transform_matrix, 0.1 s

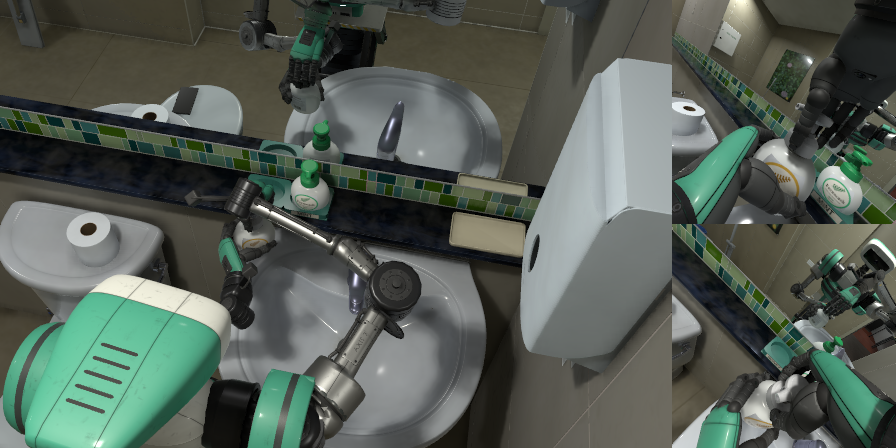R 499 4 1144, -1 0 -100, 98 19 -1, 39, tips 13 20 124, 21 73 125, 4 75 126, -12 68 122, -28 70 109. L 505 -4 1081, 89 -34 -29, -41 -89 -21, 72, tips 15 -1 126, 20 -89 126, 3 -87 125, -13 -86 122, -27 -87 110. Base. Camera -324 -346 2310, 58 11 -80, 20 -98 1
right matrix: -0.190 0.982 -0.012 0.499 0.982 0.190 0.001 0.004 0.003 -0.012 -1.000 1.144; gripper: 0.039; thumb: 0.013 0.020 0.124; index: 0.021 0.073 0.125; middle: 0.004 0.075 0.126; ring: -0.012 0.068 0.122; little: -0.028 0.070 0.109
left matrix: 0.190 -0.406 0.894 0.505 -0.304 -0.890 -0.340 -0.004 0.934 -0.207 -0.292 1.081; gripper: 0.072; thumb: 0.015 -0.001 0.126; index: 0.020 -0.089 0.126; middle: 0.003 -0.087 0.125; ring: -0.013 -0.086 0.122; little: -0.027 -0.087 0.110
base: 0.000 0.000 0.000

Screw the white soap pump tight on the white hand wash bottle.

right matrix: 0.251 0.968 -0.001 0.503 0.968 -0.251 0.003 0.006 0.002 -0.002 -1.000 1.142; gripper: 0.024; thumb: 0.018 0.054 0.113; index: 0.020 0.055 0.120; middle: 0.004 0.062 0.122
left matrix: 0.233 -0.250 0.940 0.504 -0.275 -0.944 -0.182 -0.006 0.933 -0.216 -0.289 1.083; gripper: 0.058; thumb: 0.017 -0.036 0.124; index: 0.020 -0.076 0.127; middle: 0.004 -0.074 0.124; ring: -0.013 -0.081 0.121; little: -0.028 -0.088 0.109
